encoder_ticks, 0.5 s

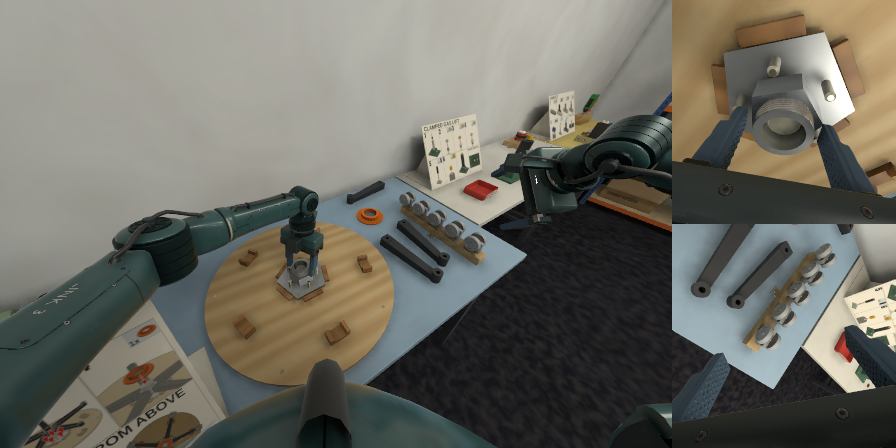R joints 126 79 -120 113 -104 61 -52, 512 -384 308, 62 0 -78, 78 0 62, 110. L joints 75 7 -92 49 85 -90 13, 538 84 68, -19 11 -98, -50 -86 0, 67. Torso joints 423. Base. Camera 114 -3 580, 77 -3 -64, -4 -100 0
3477,2941,687,3332,860,2737,1461,110,2907,2128,997,2604,3010,1029,2192,67,423,0,0,2048

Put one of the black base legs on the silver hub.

3477,2942,687,3332,860,2736,1461,110,2948,2348,1020,2871,3025,1021,2313,49,423,0,0,2048
